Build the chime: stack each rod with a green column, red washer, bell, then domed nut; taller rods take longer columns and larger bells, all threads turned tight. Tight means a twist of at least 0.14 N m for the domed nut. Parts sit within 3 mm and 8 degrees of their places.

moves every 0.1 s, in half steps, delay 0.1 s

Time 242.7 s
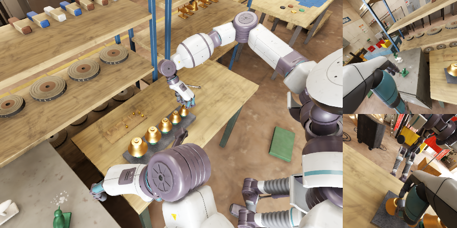C551 R526723448500600501575500434000t525543633i527570636m509556579e598633500 L477642297500600500599500490119t521514652i530370654m506370654e541646202

hold
R500504500t500505498i501494497
R500506500498498500500t500501500i500499500
R500506500498494500500t500499500i500501500
R500506500498490500500
R500504500500470500500t500498500i500502500
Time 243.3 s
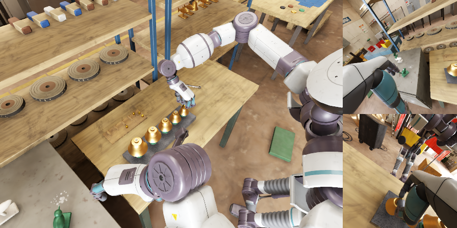C551 R526723448500600500577500436001t525542633i527571636m509556579e598633500 L478642297500600500599500490119t521514652i530370654m506370654e541646202

R500502500500448500500t500498500i500502500
R498500498500428500500t500495500i499505500
R500500500500416500500t500493500i499510499m500499506e457484472
R500500498502410500500t500495500i499508499m500500507
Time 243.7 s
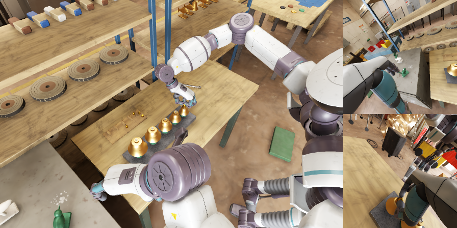C551 R526723448500600499596500472007t525538633i527575636m509556579e592634497 L477642297500600500599500490119t521514652i530370654m506370654e541646202

R500498500502408500500t500499500i500504499m500500507
R502500500502408498500m500500507e476478480
R502500500502408498500i500499500m500499506
R500498500502408500500m500499505
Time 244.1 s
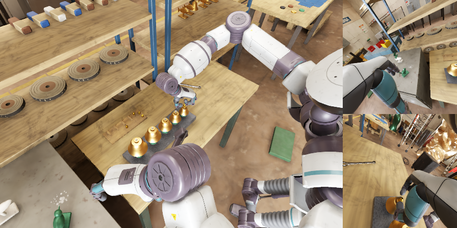C551 R526724448500600498593500537012t525536633i526581635m509555589e586630493 L477642297500600500599500490119t521514652i530370654m506370654e541646202

R500498500502408500500e508476502
R502500502502410502500
R502500502502412502500e526472512
R502500500502420500500
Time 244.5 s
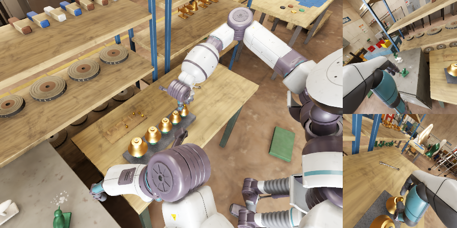C551 R526724448501600499550501586011t525536633i526580635m509554592e587625493 L477642297500600500599500490119t521514652i530370654m506370654e541646202

R500498500502434502500
R500500500500462502500
R500498500500486502500
hold
